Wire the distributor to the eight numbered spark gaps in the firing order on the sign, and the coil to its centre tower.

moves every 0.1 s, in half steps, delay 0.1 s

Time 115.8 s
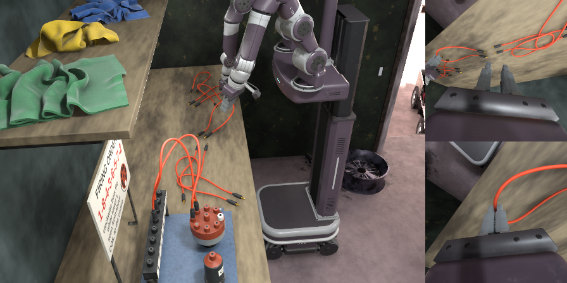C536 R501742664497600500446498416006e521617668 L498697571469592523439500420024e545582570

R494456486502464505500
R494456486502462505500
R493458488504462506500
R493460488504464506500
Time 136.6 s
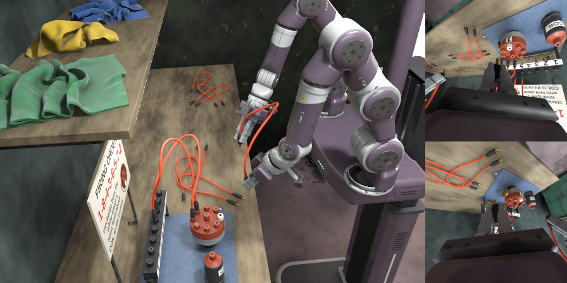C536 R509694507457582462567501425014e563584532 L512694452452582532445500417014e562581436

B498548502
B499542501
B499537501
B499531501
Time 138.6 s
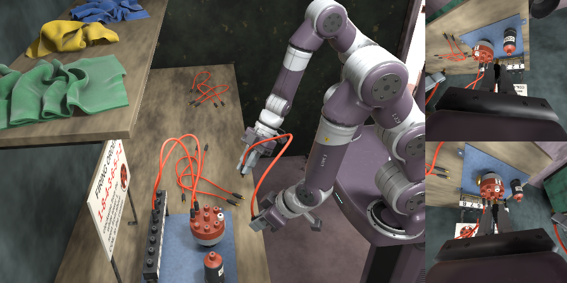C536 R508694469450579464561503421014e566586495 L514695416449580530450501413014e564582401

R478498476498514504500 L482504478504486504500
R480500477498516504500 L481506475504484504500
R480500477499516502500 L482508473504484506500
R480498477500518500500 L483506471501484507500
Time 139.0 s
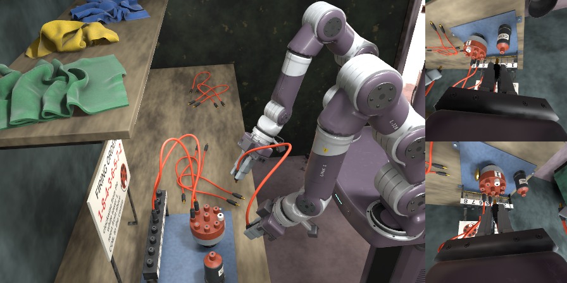C536 R503695464444577470552504415014e564587491 L510697411443578528459502409014e561585399

R480500477498518499500 L480506472501484507500
R479500474498518499500 L478508472504484506500
R477502475499518497500 L479508470502486505500
R475504474498518495500 L479508470501486507500
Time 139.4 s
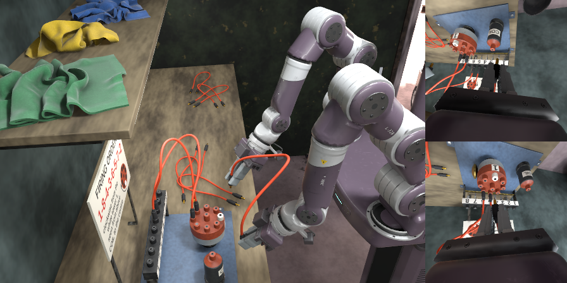C536 R498695459441577477541504409014e562589487 L505699405437574522470503405014e557588396

R470506474498518495500 L481506471501484507500
R464508473499520493500 L482506473499486506500
R455512473497520492500 L485506477499488506500
R439522474496514496500 L486504480499490506500
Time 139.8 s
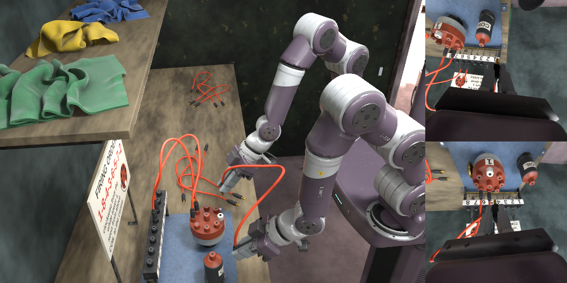C536 R491697453442580485528502404014e555591480 L500701398432571516480502402014e553591393

R427532477496508498500 L488502483498492504500
R436532486 L493502488498494504500
R454528493 L495500491498496504500
R471528495 L499498497499496502500
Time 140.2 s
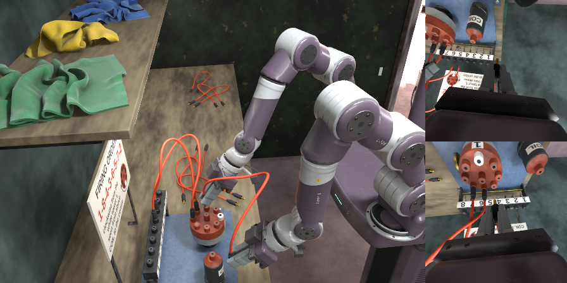C536 R477703448444582488521500402014e544598474 L497702394429569511486501401014e551594392

R483532498 L502498501
R488532501
R493530501
R497518501
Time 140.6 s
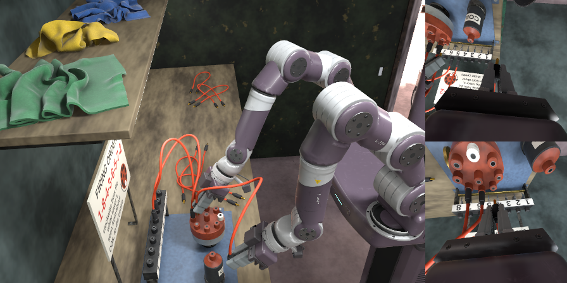C536 R472711447443581488521500402014e538605472 L497702394428569509487500401014e551594392

hold
hold
hold
hold
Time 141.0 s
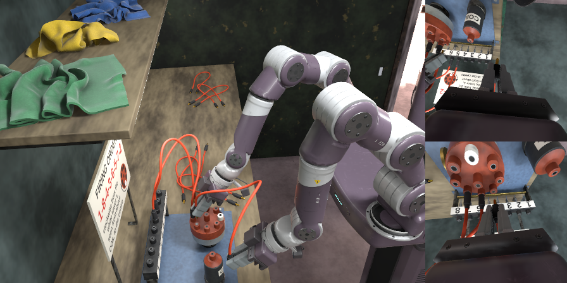C536 R471713447443581488521500402014e537607471 L497702394428569509487500401014e551594392

hold
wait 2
R503498504
R502498505 L503496504
hold
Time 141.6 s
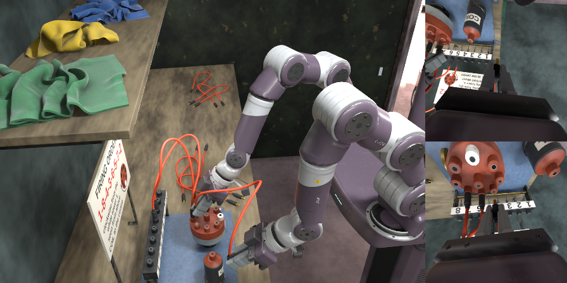C536 R471713447443581488521500402014e537607472 L497702394428569509487500401014e551594392

Le524508505
hold
hold
R502508501 Le487498496
R500516500
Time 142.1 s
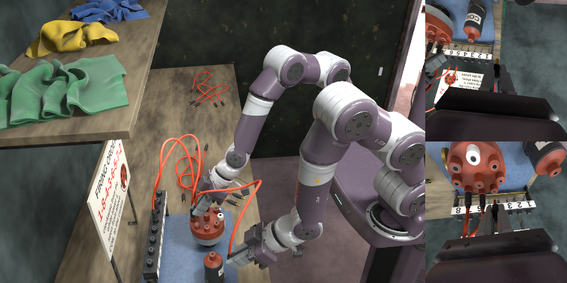C536 R471713447443581488521500402014e537607472 L497702394428569509487500401014e551594392

R497520501 L502500501
R499520502
R500516500500500500500
R504518502
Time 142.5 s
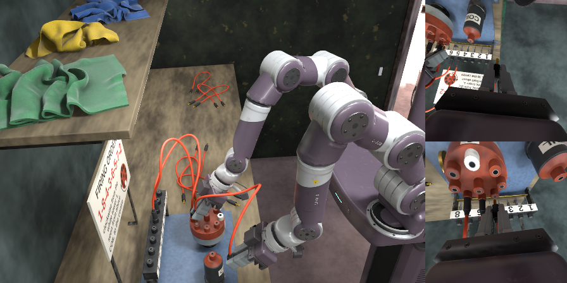C536 R471718447443581488521500402014e535610471 L497702394428569509487500401014e549594391

R502518501
R502518501
R503524504
R503526504
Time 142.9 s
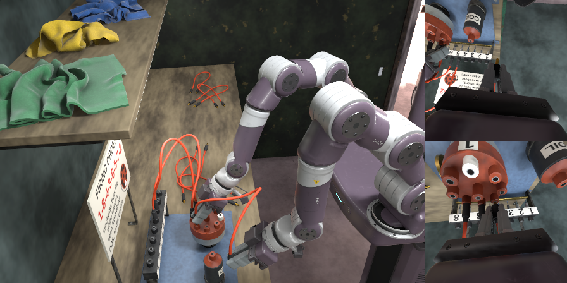C536 R470721446443581487521500402014e534613470 L497702394428569509487500401014e549594391

R503524504502500496500
R500528504
R500532504501500494500
R500534504
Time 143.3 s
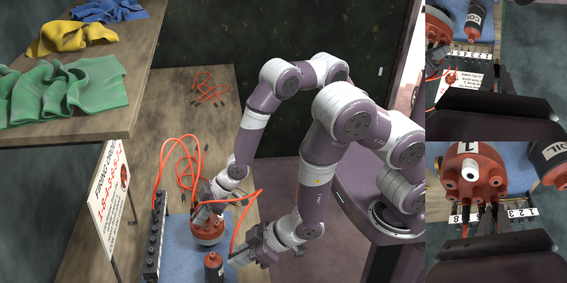C536 R471723446442581488521500402014e533615469 L498702394428569509487500401014e549594391

R500532504501500494500
R500534504
hold
R500532504
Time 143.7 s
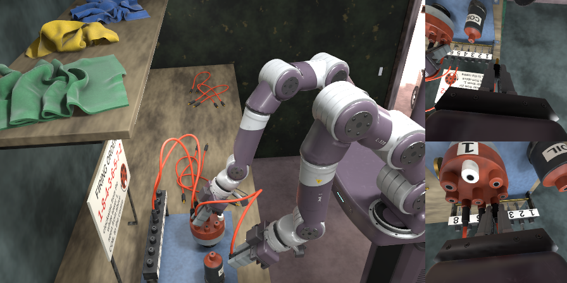C536 R470723446442581487521500402014e533616470 L498702394428569509487500401014e549594391

R503516504
R504500504501500498500
R504496504
hold
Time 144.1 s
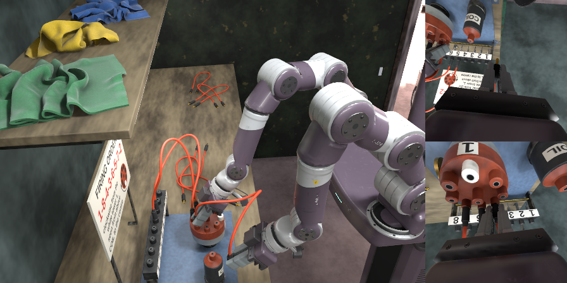C536 R470723446443581487522500402014e533615470 L496702394428569509487500401014e549594391

hold
hold
hold
R504496504500502500510
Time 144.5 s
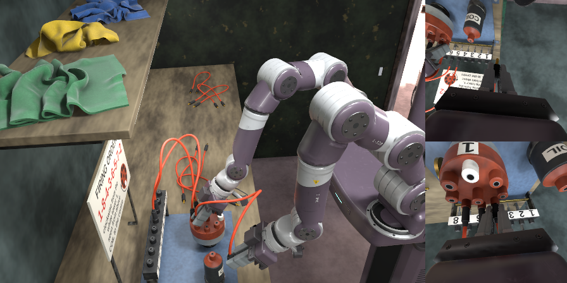C536 R470723446443581487522500402014e533615470 L497702394428569509487500401014e549594392

hold
hold
hold
R502498501
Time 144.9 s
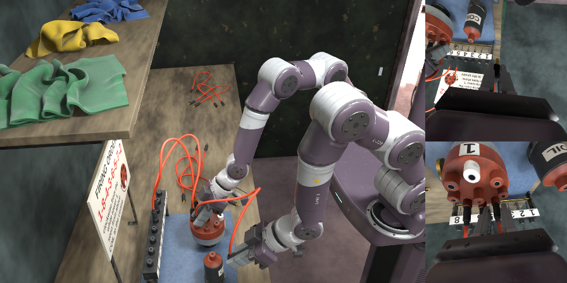C536 R471723447443581488521500402024e533615470 L497702394428569509487500401014e549594392

R510486503
R522472504
R533462505
R539458506 L502496505
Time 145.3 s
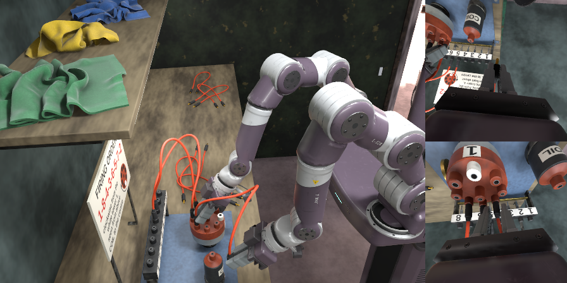C536 R474719447443581488521500402024e535612470 L497702394428569509487500401014e549594392

R543454508 L488494516497504501500
R549450513501500498500 L472490531496506500500
R557446524502498496500 L451484549494506499500
R564442538503494495500 L435478564493506501500
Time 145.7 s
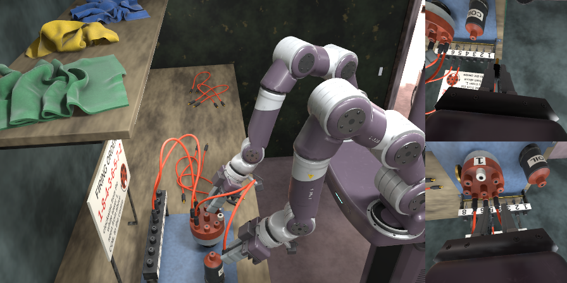C536 R483709449443582488521500402024e543602472 L492701398428569510485498401014e549593394

R554448562504490488500 L426474573
R539458584506484483500 L424474576
R525468595508480479500 L419476574502498501500
R519476601511478477500 L415480572504496500500
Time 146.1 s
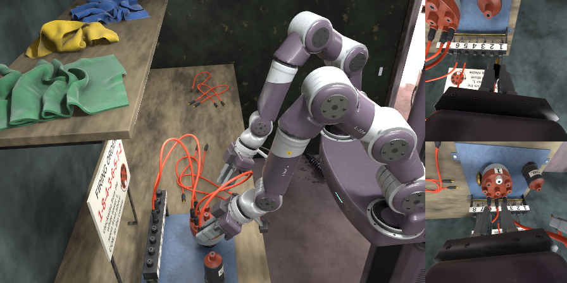C536 R493699463452587485530501405024e554590483 L476696413428569509483495402014e547593406

R514480603514476476500 L414486567506496501500
R509484600514476476500 L411494559508496502500
R507488595514476476500 L408510542506496501500
R505488589516476477540 L413524528504498500500
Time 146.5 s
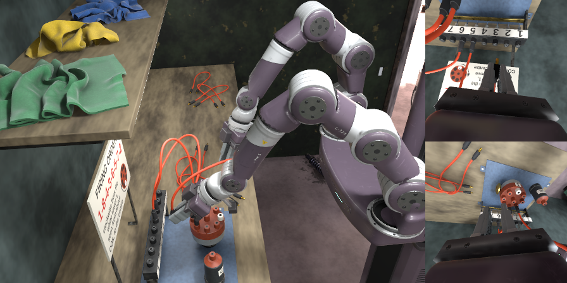C536 R495694483470594486547502412024e558588495 L457695426428569510486499401014e541598414

R507486586516476477540 L432530516
R509486582516478477540 L454530508
R508486575518478478540 L471530504
R507488568517480479500 L482532500
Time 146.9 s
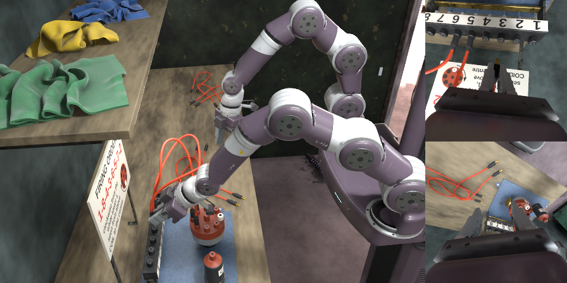C536 R496692501488599493562502421064e555587502 L443702430429569510486500401014e532609416

R505490554512484484500 L489534499
R504492538509488487500 L494534499
R504494520 L498520499
L501504498
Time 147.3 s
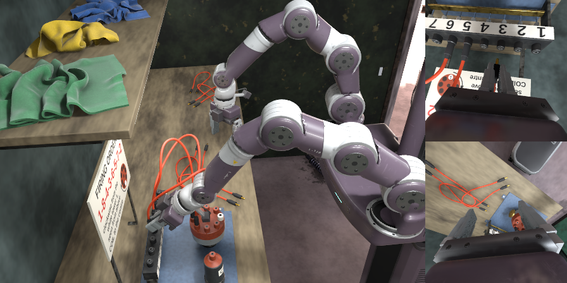C536 R497690511500600499570500429093e551588505 L440709430428569510486500401014e528616417

hold
R503498499
hold
hold
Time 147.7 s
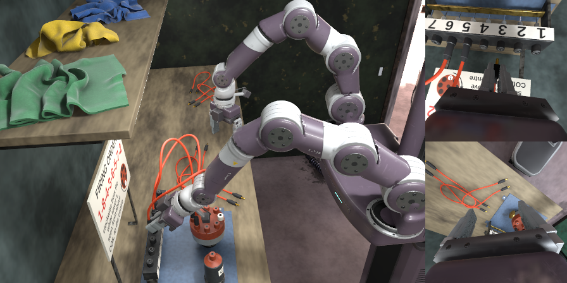C536 R497690511500600500570500429093e551589505 L440709430428569510486500401014e527617417

hold
hold
R504498497 L504498497
hold
L502498496
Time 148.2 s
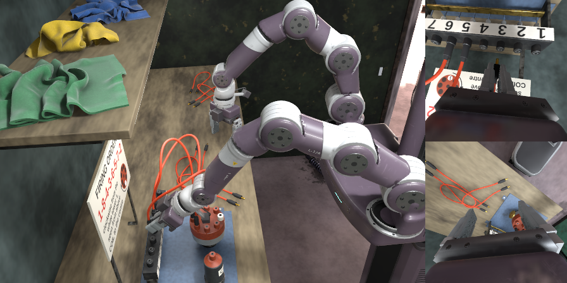C536 R497690511500600500570500429093e551589505 L440709430428569510486500401014e527617417

hold
hold
hold
L502512496
L503526495
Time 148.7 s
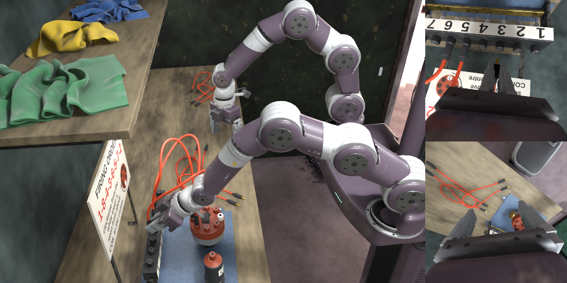C536 R497690511500600500570500429093e551589505 L440709429428569510486500401014e527617417

L503528495
R502498496 L502520496
L503518499
R503498499 L503518499
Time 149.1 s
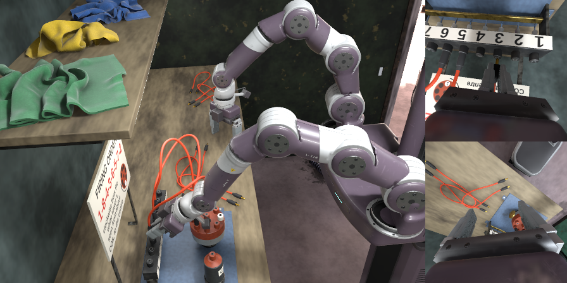C536 R497690511500600500570500429093e551589505 L440715429428569510486500401014e526621417

L503524499
L504526497
L502530496
L502530496498500495500
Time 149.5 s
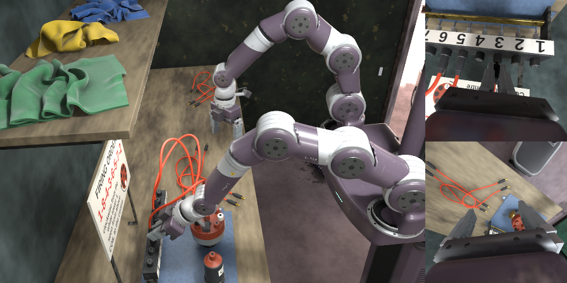C536 R497690511500600500570500429093e551589505 L440717429427568510486500401014e524624417

L501534498497498492500
L499538497
L499542497500500491500
L499544497
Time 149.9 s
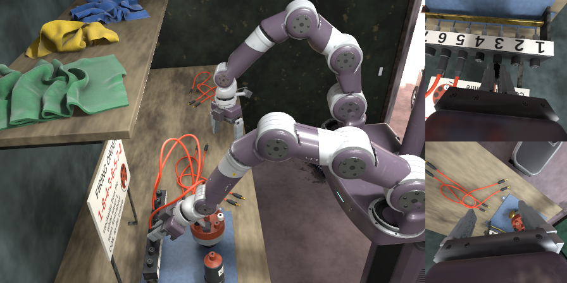C536 R498690511500600500570500429093e550589505 L440718429427567509487499401014e524625417

L499538497
L499534497
L502516496499500493500
L504500497500500496500
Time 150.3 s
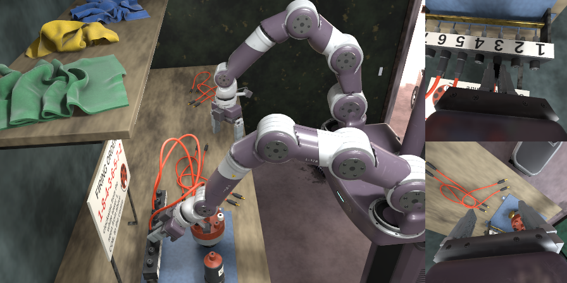C536 R498690511500600500570500429093e550589505 L440719429427568510487500401014e524626417

L504496497499500497500
L504494497
hold
hold
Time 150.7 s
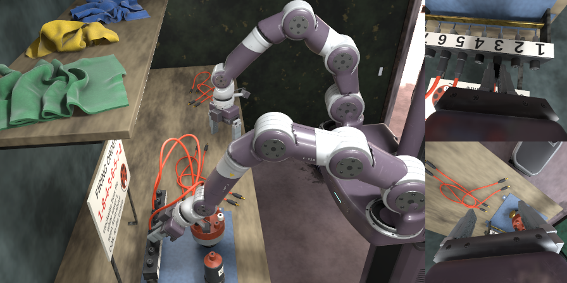C536 R496690511500600500570500429093e551589505 L440719429428568510486500401014e524624417

L504494497500500500510
hold
L506496496
L515488496
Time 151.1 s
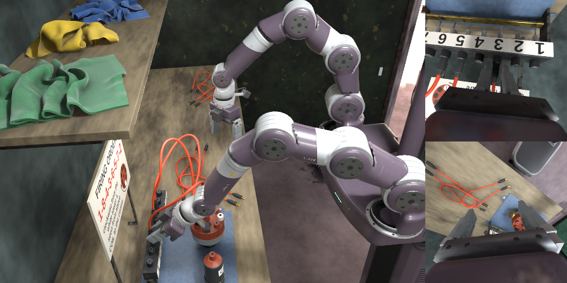C536 R497690511500600500570500429093e551589505 L440718429428568510486500401024e525624417

L528476494
L536466486
L537464476
L530466457
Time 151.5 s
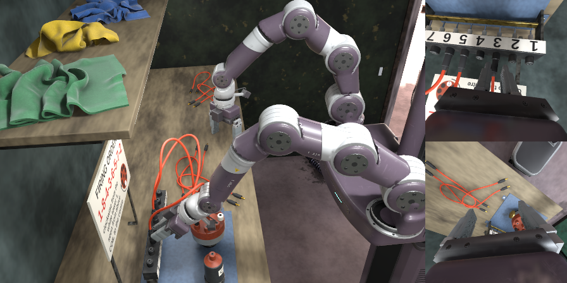C536 R497690511500600500570500429093e551589505 L445714427428568510487500401024e527618416

L524472438
L525478427498502499500
L532482426497506496500
L546484438497510496500
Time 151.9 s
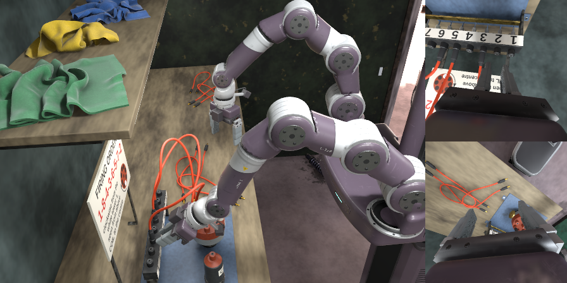C536 R497690511500600500570500429093e551589505 L450708416428568510486499401024e531610409

L560486451496514494500
L570486461494516490500
L574486467494516490500
L579488472495518488500
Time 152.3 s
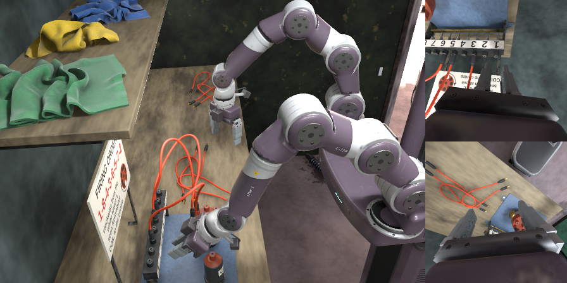C536 R497690511500600500570500429093e551589505 L462705405432572515476498403024e537603400

L582488474494518486500
L583488476492518485500
L587490478492518485500
L588490479495518484500
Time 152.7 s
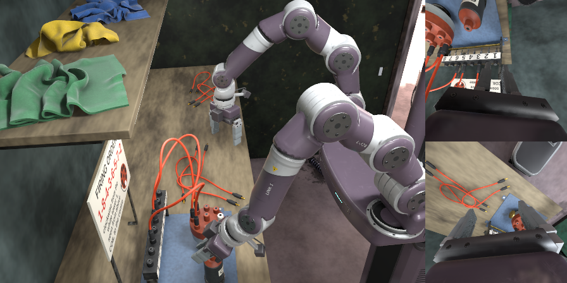C536 R497690511500600500570500429093e551589505 L479702399441578519464496407024e545595395

L590488480495518484500
L591490478494516481500
L591490478494516481500
L586490480494516481500
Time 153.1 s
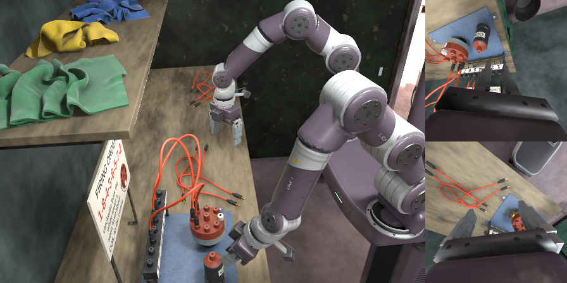C536 R497690511500600500570500429093e551589505 L497699394453585523452497412024e554588391

L580490482494514481500
L566492484494510486500
L547496490496506489500
L525498494
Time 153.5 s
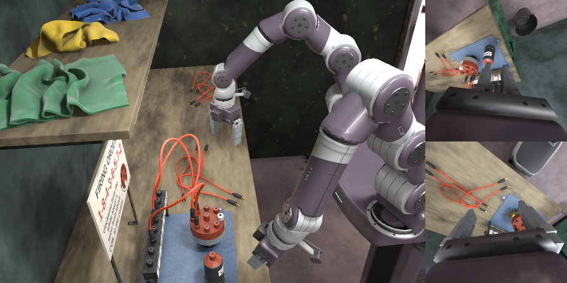C536 R497690511500600500570500429093e550589505 L514697390466591523444499417024e563583390

L510500498499502497500
hold
hold
L502498501
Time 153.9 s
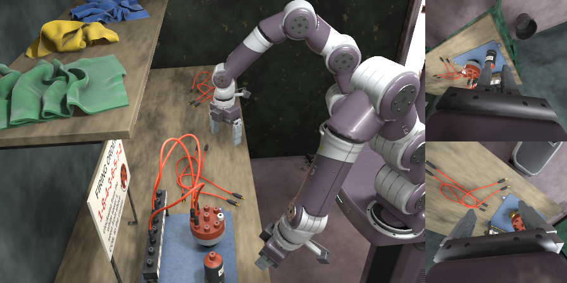C536 R497690511500600500570500429093e550589505 L517697390468592523442500418024e564582390

hold
B500499500
B500495500
B500489500
B500483500
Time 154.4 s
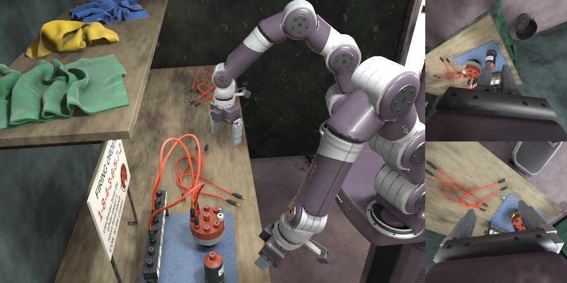C536 R497690511500600500570500429093e550589505 L517697390468592523442500418024e564582391

B501477499
B501471499
B501465499
B500460500
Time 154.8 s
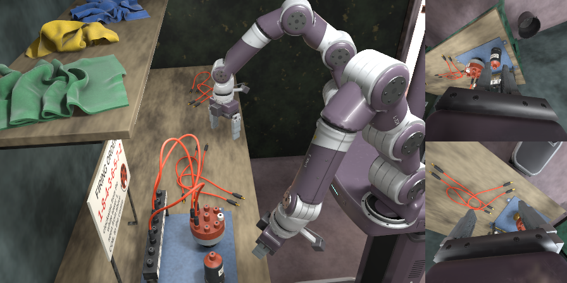C536 R496690521500600500570500428093e549589515 L516697400468592523442500418024e563582400

B500456499
B501452499
B501447499
B501442499
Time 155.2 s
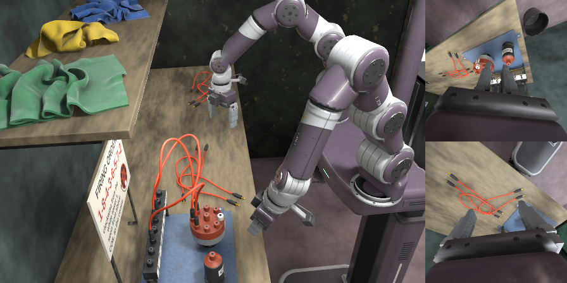C536 R494690539500600500570500428093e548589533 L514697418468592523442500419024e561582419

B501439499
B501435499
B501433499
B501430498
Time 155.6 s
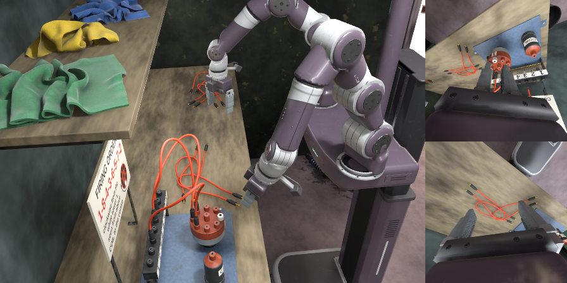C536 R492690565500600500570500428093e546589559 L511697444469592523442500419024e559582445

B501428498
B501427499
B501426499
B501425498
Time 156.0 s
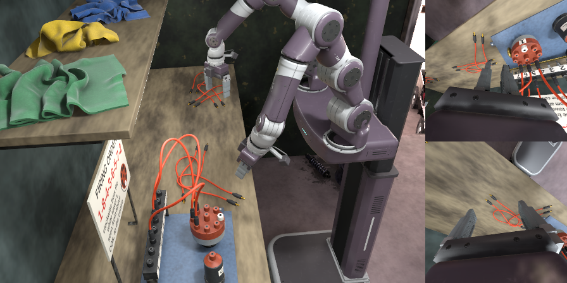C536 R490690596500600500569500428093e543589590 L508697475469592523441500419024e556582475

B501425498
B502425499
B502426499
B501427499
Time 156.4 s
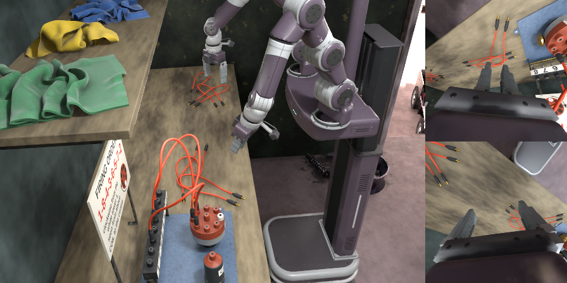C536 R487690629500600500569500428093e541589622 L505697508469592523441500419024e553582508

B501429498
B501431498
B501434499
B501437499
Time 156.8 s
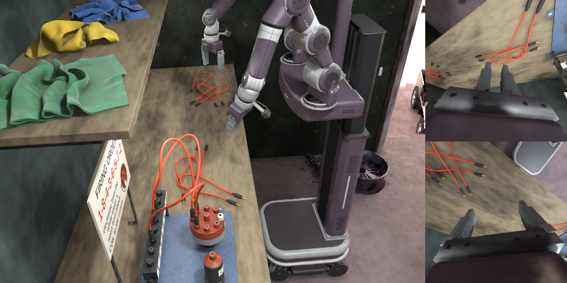C536 R485690660500600500569500427093e538589653 L502697539469592523441500420024e550582538

B501441499
B501445499
B501448499
B500453499
